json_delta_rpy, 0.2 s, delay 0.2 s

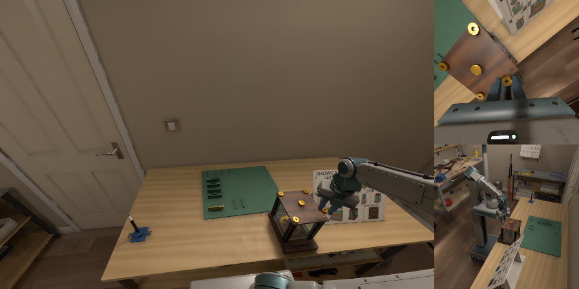R 316 -327 266, 1 1 -100, -58 -82 -1, 23. Base. Camera 11 141 811, 83 -7 -55, -9 -100 0

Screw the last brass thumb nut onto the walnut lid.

{"arm": {"position": {"x": -0.5, "y": -0.3, "z": -0.9}, "grip": 0.11}}
